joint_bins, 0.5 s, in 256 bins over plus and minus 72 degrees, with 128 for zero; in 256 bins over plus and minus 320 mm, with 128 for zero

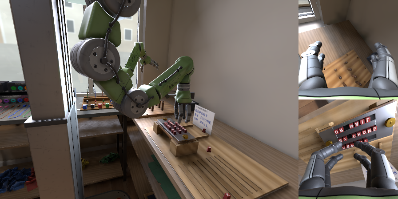R joints -19 -18 47 91 113 154 62, 424 -86 152, 7 -1 -100, 32 95 2, 29, tips 18 -22 146, 18 22 146, -18 22 146, -18 -22 146. L joints 42 8 25 109 145 109 -106, 498 572 352, 59 52 -62, 78 -57 26, 126, tips 18 74 147, 18 -74 147, -18 -74 147, -18 74 147. Torso joints 771. Base. Camera 26 -619 425, 36 89 -27, 93 -36 5

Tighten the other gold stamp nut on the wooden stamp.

146 128 114 137 138 117 134 59 128 128 128 128 128 128 128 128 128 128 128 128 128 128 128 128 128 128 128 255 128 128 128 128 128 128 128 128 128 128 128 128 128 128 128 128
